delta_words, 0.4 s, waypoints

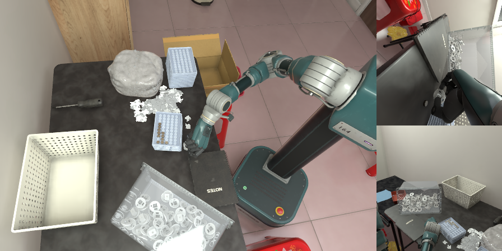R 86 933 429, -63 77 -7, 9 -2 -100, 11, tips 18 28 107, 18 65 108, 6 44 65, -10 42 58, -22 42 52. Camera 949, 9 87 49, 100 -10 0

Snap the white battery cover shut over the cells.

R right 5 up 7 close 11t500503499i500497499m500500500r500501499l500500500
